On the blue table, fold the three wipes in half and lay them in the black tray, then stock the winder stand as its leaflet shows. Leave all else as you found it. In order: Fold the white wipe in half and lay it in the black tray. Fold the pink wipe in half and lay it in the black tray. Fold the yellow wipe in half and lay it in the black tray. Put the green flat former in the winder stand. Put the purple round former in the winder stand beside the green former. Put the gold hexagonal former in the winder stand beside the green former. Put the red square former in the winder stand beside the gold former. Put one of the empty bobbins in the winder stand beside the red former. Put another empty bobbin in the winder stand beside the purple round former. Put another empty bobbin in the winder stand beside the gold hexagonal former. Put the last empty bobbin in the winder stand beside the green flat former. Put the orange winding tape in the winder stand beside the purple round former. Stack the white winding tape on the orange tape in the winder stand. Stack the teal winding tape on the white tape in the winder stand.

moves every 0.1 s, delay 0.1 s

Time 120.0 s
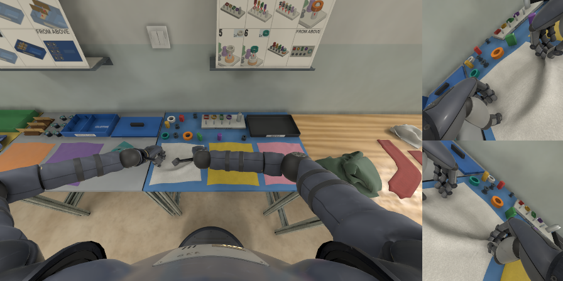C552 R482666338495600501482498598000t517546619i521559624m504561624r488559622l472561609e567604297 L435665338505600500482501402028t515479625i521437625m504435626r488437622l472433610e373580267 E500552

Rt501516493r500498500 Li500505500r500505500l500506500
Rl501499500 Li500505500m500506500r500505500l500506500
R501504499t502517492i500486495m501491497r500498500l501498500 Li500505500m500507499r500505500l500506500
Rr500498500 Li500505500m500502499r500505500l500506500
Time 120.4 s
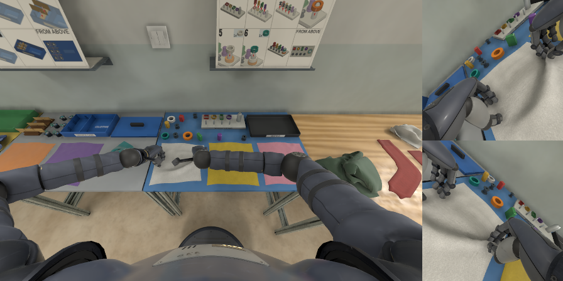C552 R481666338494600501482498598000t517546620i521559625m504560624r488557622l472558609e567604297 L435665338505600501482502402025t515481625i521443625m504439626r488443622l472441610e373581267 E500552

Rt502517491i499485494m501491497 Li500505500r500506500l500506500
Rm500491497r500498499 Li500506499r500506500l501506500
L500504500i500506499r500505500l501505499
Lt501490499i500503499m500502500r500501500l501501499
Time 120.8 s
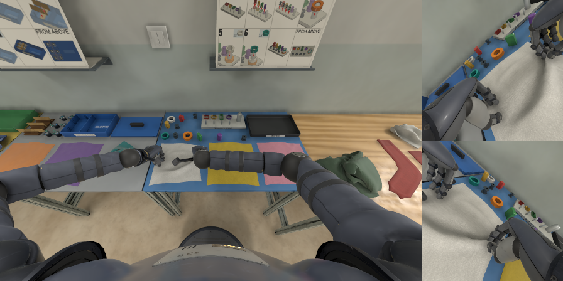C552 R482666338495600501482498598000t517546620i521559625m504560625r488555622l473557609e567604297 L435665338505600501482502402018t515478625i521449626m504441625r488450622l472448610e373581267 E500552

R501504499t502518491l500499500 Lt502478495i499508497m500505498
Rm501491497 L500503500t503466489i498514493m500509496r500500499l499500500
Ri500484494 Lt504464487i499513494m500511496r500502500
Ll500502500
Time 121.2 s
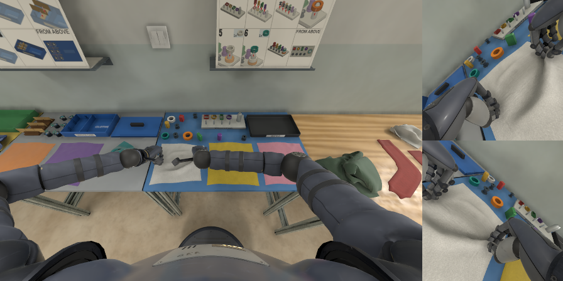C552 R481666338495600501482498598000t517546620i520559625m504559625r488554621l473556609e567604297 L435666338505600501482502402000t515466623i521457623m504445624r488451622l473449609e373581267 E500552

L499501501i498512494m500505499r500501500
R501503498m500491497r500499500 L499502501t506476490m500504499
Lt506477490
Rt501519491l500499500 Lt506476490m501504499
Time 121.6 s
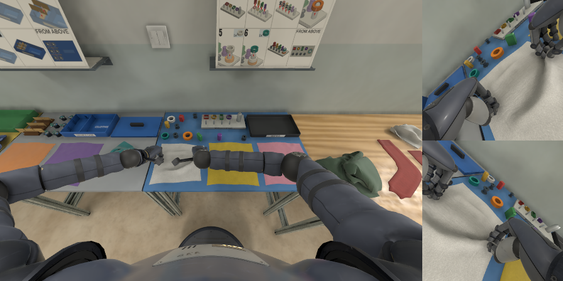C552 R482665338495600501482498598000t518546620i522559625m504559625r488554621l473556609e567604297 L435666338505600501482502402000t512461622i520456623m504452622r488454621l473451609e373581267 E500552

Lm501504499
Lm501505499
Ri498483493m501490496r500499500 Lt506476489
R501503499t501519490l500499500
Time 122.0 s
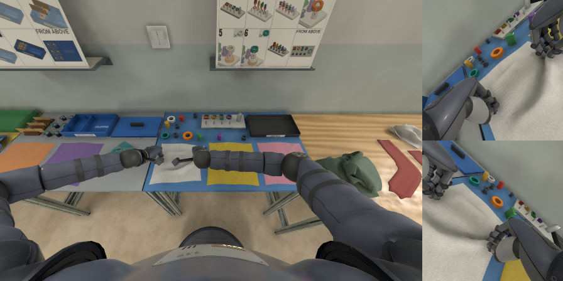C552 R482665338495600501482498598000t518546621i522559625m504559625r488553621l473555609e567604297 L435666338505600501482502402000t513460622i520455624m505454623r488453621l473451609e373581267 E500552

R501502499 L500500500t506476490m500504498
R501500499 L500499500t505482493i499507497m500499500r499495501l498495502
R500497499 L500497500t502505501i501484504m499483503r498478503l495481504
R500495500 L500496499t502531503i502462503m499466503r497461502l498463501
R500494500i498482493 L501495499t502537502i501458501m500463502r499465500l501463497
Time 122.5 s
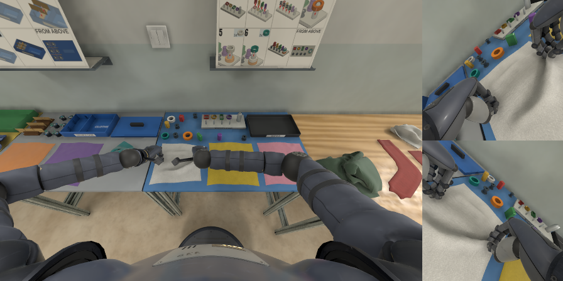C552 R482665337495600501482499598000t518546621i522559625m504557625r488552621l473554609e568604297 L435665338505600501482502402000t514460622i520448626m504445625r486441624l469440612e373581266 E500552

R501495500 L501495499t501533501i500469498m500475500r502480498l504476496
R501495500t501520490r500499500 L500496500500499500500t500516499i499485497m500485499r503490498l503488496
R500496500 L500497500r502494498
R500498500 L500498500
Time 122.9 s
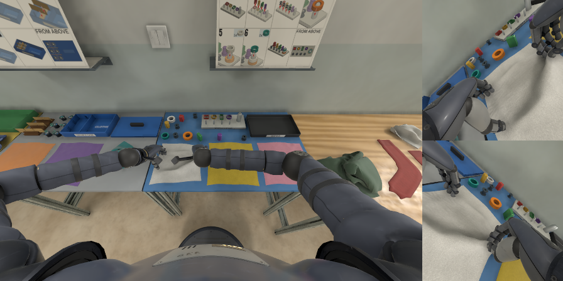C552 R482662337495600501482498598000t518546621i522559626m504557625r488552621l473554609e568603297 L435663338505600501483502402072t515497625i521410626m504411626r487411622l472408608e373580266 E500552

R500499500 L500499500i500499500
R500499500 Lr500499500
hold
hold
hold
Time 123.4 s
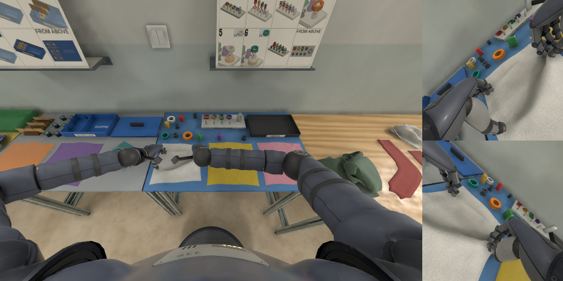C552 R482662337495600501482498598000t518546621i522559626m504557625r488552621l473554609e568603298 L435663338505600501483502402075t515498624i521408626m504409626r488408621l472406607e373580266 E500552

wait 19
L500501499
L500503499
L500504499
L500503499
L500503499501500501500
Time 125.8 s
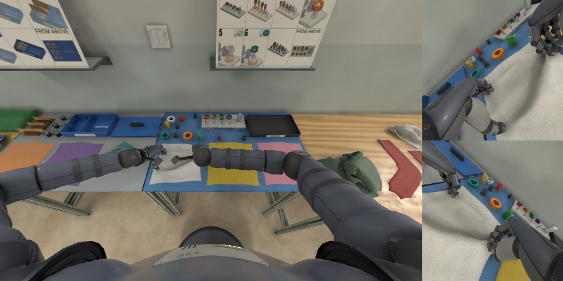C552 R482662337495600501482498598000t518546621i522559626m504557625r488552621l473554609e568603298 L435664337505600501483502402075t515498624i521408626m504409626r488408621l472406607e373580266 E500552

hold
L501501500
hold
hold
hold
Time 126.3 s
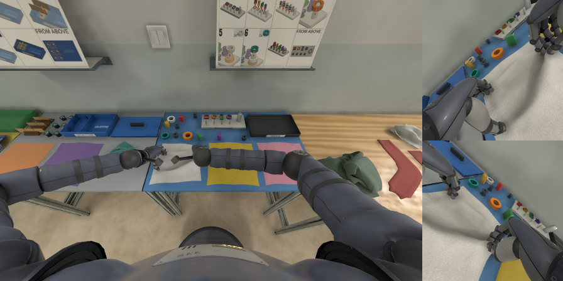C552 R482662337495600501482498598000t518546621i522559626m504557625r488552621l473554609e568603297 L435665337505600502483503402075t515498624i521408626m504409626r488408621l472406607e373581266 E500552

L500501500
L500502500
L500503500
L500504499
L500504499
Lm500499500
Lm500499499
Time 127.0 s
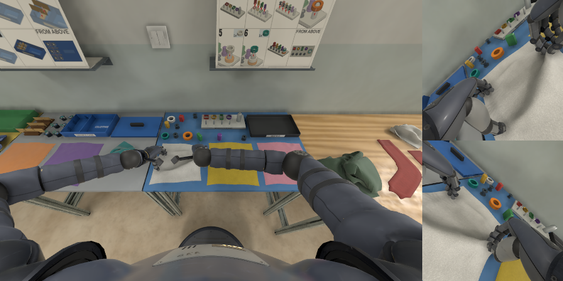C552 R482662337495600501482498598000t518546621i522559626m504557625r488552621l473554609e568603298 L435665338505600502483502402075t515499624i521408626m504409626r488408621l472406607e373581266 E500552

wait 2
Lt501499500
L499505499
Lm500500501
L500504499t500494501i500504500m500505501r500505500l501510502
Lt500494500
Li500504500r500505500l500509501
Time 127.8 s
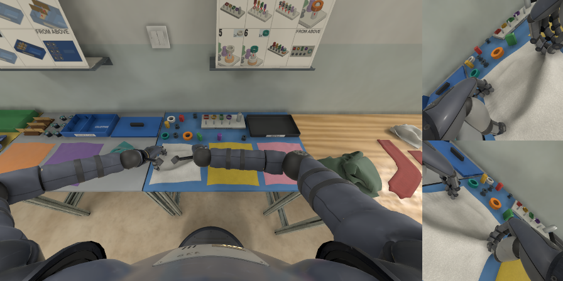C552 R482662337495600501482498598000t518546621i522559626m504557625r488552621l473554609e568603298 L435665338504600501483502402075t515499624i521410626m504409625r488410621l473411609e373581267 E500552

Li500504500m500505500r500505500l500505500
Lt500498501i500504500r500505500l500504500
Li500504500r500505500l500505500
L499505499i500504500m500505500r500505500l500505500
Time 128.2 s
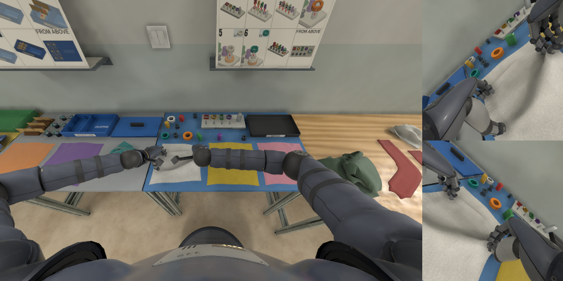C552 R482662337495600501482498598000t518546621i522559626m504557625r488552621l473554609e568603298 L435665338505600502483503402071t514499624i521415626m504411626r488416621l473419609e373581266 E500552

L499505499t501499500i500504500m500505500r500505500l500505500
Lt501500500i500505500m500505500r500505500l500505500
Li500505500m500505500r500505500l500505500
Li500505500m500505500r500505500l500505500
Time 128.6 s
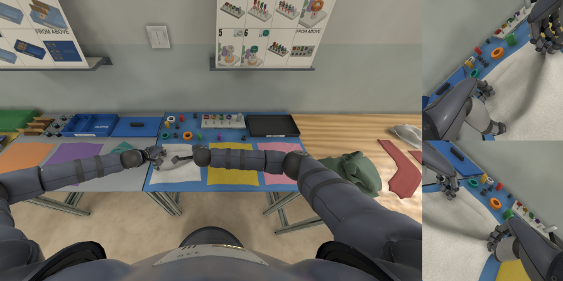C552 R482662337495600501482498598000t518546621i522559626m504557625r488552621l473554609e568603298 L435665338505600502483502402067t515500624i521420626m504414626r488422621l473426609e373581267 E500552

Li500505500m500505500r500505500l500505500
Li500505500m500505500r500505500l500505500
Li500506500m500505500r500505500l500505500
Li500506500m500505500r500505500l500505500
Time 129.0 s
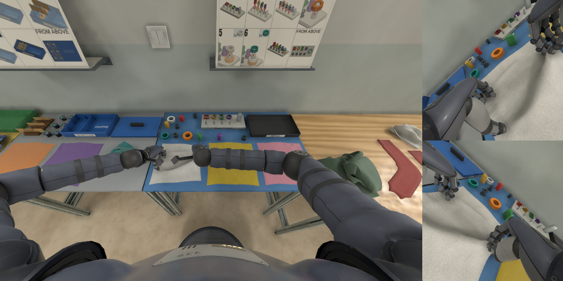C552 R482662337495600501482498598000t518546621i522559626m504557625r488552621l473554609e568603298 L435665338505600502483503402063t515500624i521427626m504417626r488428622l472432609e373581266 E500552

Li500506500m500505500r500505500l500505500
Li500506500m500506500r500505500l500505500
Li500506500r500505500l500505500
Li500506500m500501499r500505500l500505500
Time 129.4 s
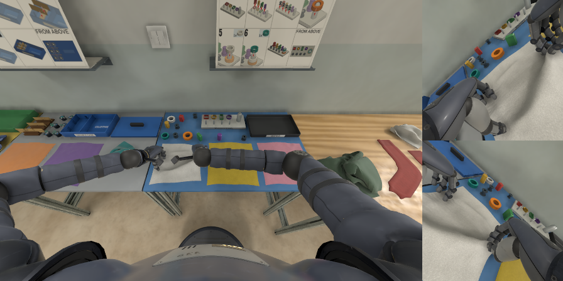C552 R482662337495600501482498598000t518546621i522559626m504557625r488552621l473554609e568603298 L435665338505600502483503402059t515500624i521434626m504418626r488435622l472438609e373581266 E500552

Li500506500r500505500l500505500
Li500506500r500505500l500505500
Li500506500r500505500l500505500
Li500507499r500505500l500505500
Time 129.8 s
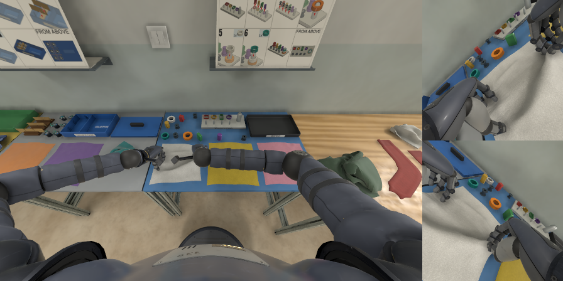C552 R482662337495600501482498598000t518546621i522559626m504557625r488552621l473554609e568603298 L435665338505600502483503402056t515500624i521439626m504419625r488441622l472444609e373581266 E500552

Lt500493500i500505498m500501500r500495500l500499500
Lt501480500i500511496m500504500r500493500l501487500
Lt502467498i499516493m500508499l501487500
Lt502463496i499516494m500510499r500499500l500493500
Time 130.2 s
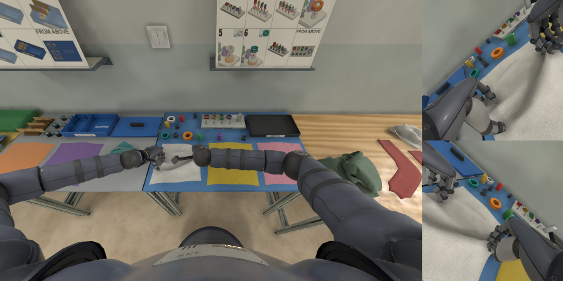C552 R482662337495600501482498598000t518546621i522559626m504557625r488552621l473554609e568603298 L435665337505600501483502402047t514497624i521448624m504421625r488437622l472440610e373581267 E500552

Lt503463494i499513495m500511498r500504500l500502500
Lt503467492i499512497m500511498r500510500l500509500
Lt502481493m500511498r500512500l500511500
Lt502483494i499509496m501510499r500510500l500510500
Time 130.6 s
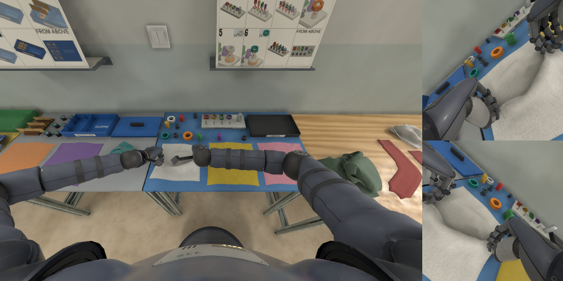C552 R482662337495600501482498598000t518546621i522559626m504557625r488552621l473554609e568603298 L435666337505600501483502402007t516468622i520460621m504434623r488443622l472441610e373581266 E500552

Lt502482494i499509495m501508500r500508500l500508500
Lt503481494m500506500r501508497
Lm500505500r501506497
Lt504480492m500505499r501506497
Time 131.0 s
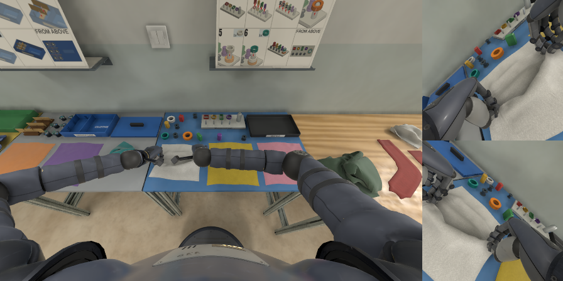C552 R482662337495600501482498598000t518546621i522559626m504557625r488552621l473554609e568603298 L435666338504600502482503402000t514465621i520458622m504444622r488452621l472451610e373582266 E500552

L499503499t504480492m500505499r500501499
hold
hold
Lt505481492m500504499
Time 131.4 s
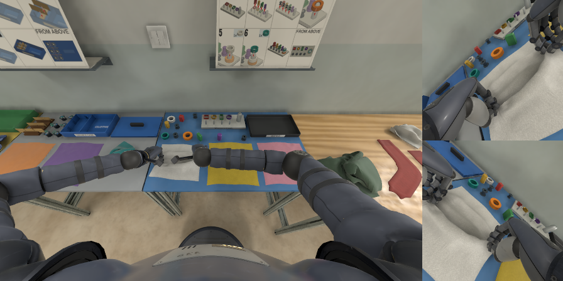C552 R482662337495600501482498598000t518546621i522559626m504557625r488552621l473554609e568603298 L435666338505600502483503402000t513463621i521458623m504447623r488454619l472451610e373582266 E500552

hold
Lt505484495i499508496m500501500r500497501l500498500
L500501501t504498500i501492502m500490502r500491502l498490501
L500501501499500499500t503516504i502471505m500480503r498473503l498477501
L499501501t503524503i501466502m500476502r499471502l500470500
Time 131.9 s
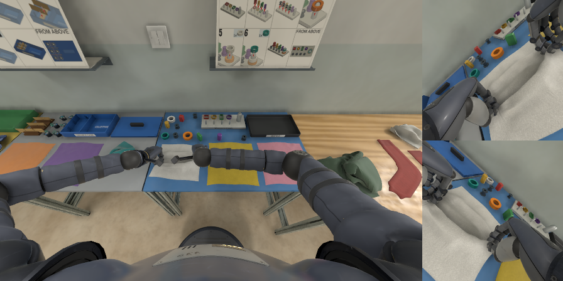C552 R482662337495600501482498598000t518546621i522559626m504557625r488552621l473554609e568603298 L435666338505600502483503402000t512462621i520455624m504446623r488451620l472448610e373582266 E500552

Lt502527502i501463501m500478501r500479500
Lt501523500i499474498m500482500r501491499
Lt500519500i499486498r501494499l501495499
Lt500516500i499500500m500498501l501498499
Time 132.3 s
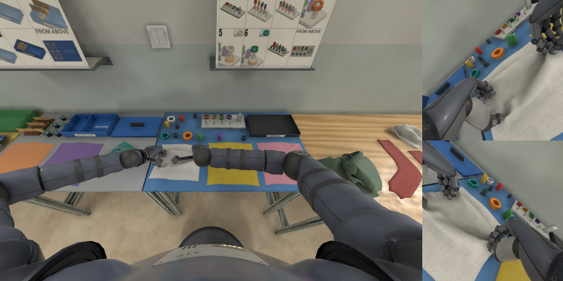C552 R482662337495600501482498598000t518546621i522559626m504557625r488552621l473554609e568603298 L435665338505600502483503402048t515482624i521418625m504420625r487423622l472419610e373581266 E500552

Lt500513499i500504501m500503500r500497500
Lt500498500i501503501m500501500r500501500l500501500
Lt500486500i500504501m500501500r500501500l500501500
L500502498t501475498i500508500m500503500
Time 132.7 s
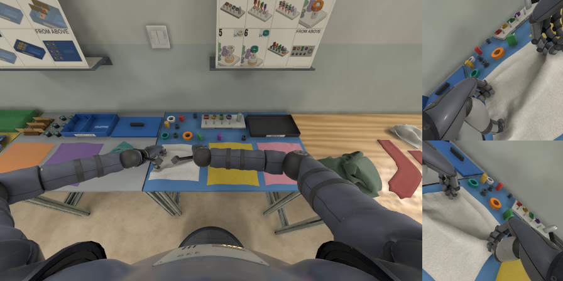C552 R482662337495600501482498598000t518546621i522559626m504557625r488552621l473554609e568603298 L435665338505600501483502402060t516492623i521418625m504417625r488420621l472418609e373581266 E500552

Lt502467494i500513498m500506499
L500502501t502473495m500506499r500501500l500501500
Lt500490498i500506499m500507499r500506500l500506500
Lt499503502i500501500m500507500r500508500l500508500
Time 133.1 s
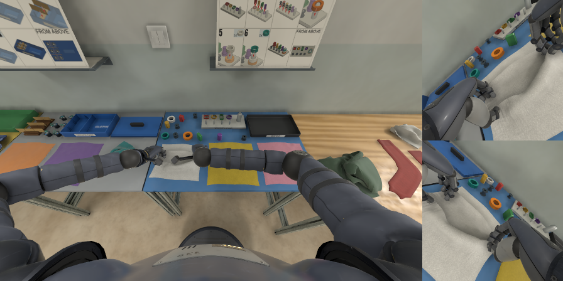C552 R482662337495600501482498598000t518546621i522559626m504557625r488552621l473554609e568603297 L435665338505600501483502402023t517462620i521429624m504420624r488420621l472419609e373581266 E500552

Lt499507503i500499501r500508500l500507500
Lt499507503l500505500
Lt499506502i500498501r500503500
Lt499505502m500502501
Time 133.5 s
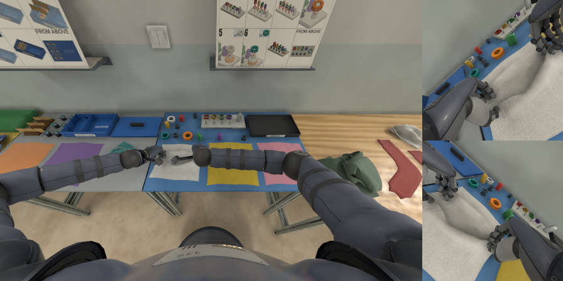C552 R482662337495600501482498598000t518546621i522559626m504557625r488552621l473554609e568603298 L435665338506600502483503402024t516465622i521429625m504425625r488429621l472427609e373581266 E500552

Lt500505501r500502500l500501500
Lt500504501l500501500
Ll500502500
hold
Lt500502501
L500501499500500500500t500504501i500498501m500501500r500499500l500498500
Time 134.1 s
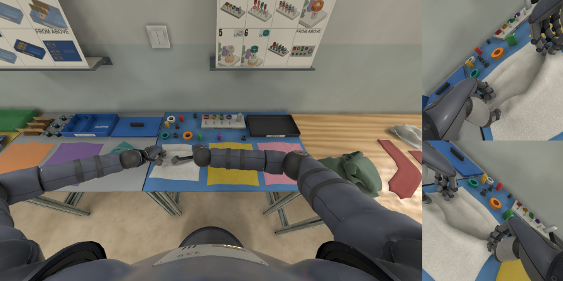C552 R482662337495600501482498598000t518546621i522559626m504557625r488552621l473554609e568603298 L435665338506600502483503402029t515471624i521428625m504425625r488432621l472430609e373581266 E500552

L500501498501500501500t500513502i500491501m500493501r499490501l501493501
L500501498t500524501i500483500m500485500r500482501l499479500
L500501498501500500500t500528501i500481500m500483500r500477500l499478498
L499502497501500500500t500528499m500488499l500485497
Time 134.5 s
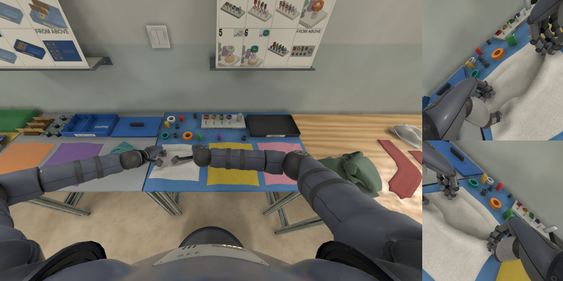C552 R482662337495600501482498598000t518546621i522559626m504557625r488552621l473554609e568603298 L435665338505600503483504402049t515480625i521416626m504416626r487419623l471415610e373581266 E500552

L499502497501500500500t500523498r500491499l501494498
L499503497501500500500t500520497
L499502497t500515497m500499500
Lt500511497
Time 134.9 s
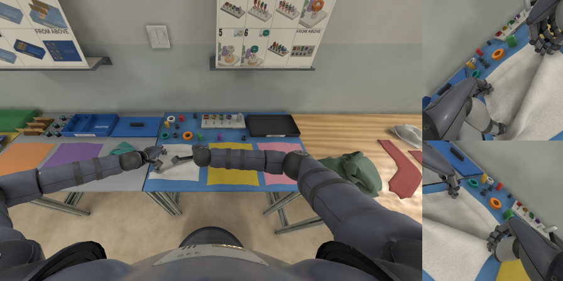C552 R482662337495600501482499598000t518546621i522559626m504557625r488552621l473554609e568603297 L435665337505600505482505402080t515502624i521407626m504407625r488406622l472406607e373582265 E500552

L500501498t500504499i500498499r500502500l500501500
Lt500491502i500501500m500502500r500505500l500503501
L500501498t500484503i500503500m500503500
L500501498t500482503i500505501m500504500
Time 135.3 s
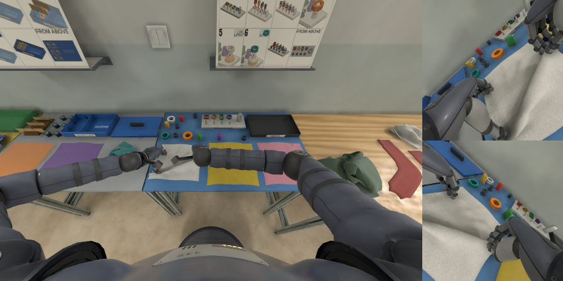C552 R482662337495600501482498598000t518546621i522559626m504557625r488552621l473554609e568603298 L435665336505600504482505402085t515507623i521406626m504408625r488409622l473410609e372582264 E500552

L500501499l500499500
Lt501496500i500498499m500497500r500495500l500494498
L500501501
Li500497499
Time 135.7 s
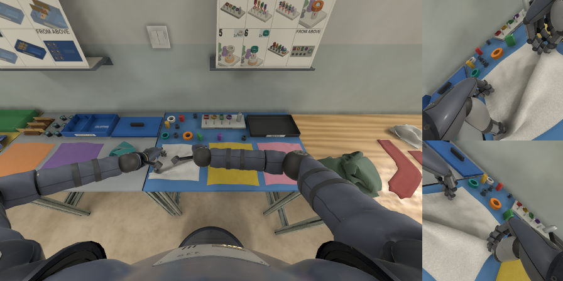C552 R482662337495600501482498598000t518546621i522559626m504557625r488552621l473554609e568603298 L435665335505600504482505402077t515501624i521409626m504409625r488409622l473408608e372581264 E500552

L500501500
hold
hold
Lt501497501
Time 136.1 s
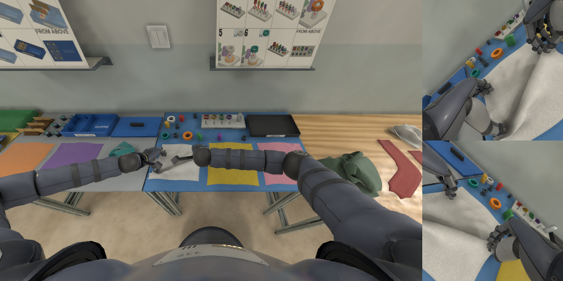C552 R482662337495600501482498598000t518546621i522559626m504557625r488552621l473554609e568603298 L435665335505600504482505402079t515501624i521407625m504407625r488406622l473406607e372581264 E500552

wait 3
Lt501496500
L501503501499500501500
L501504501497500502500
L501503501498500502500t502496501
hold
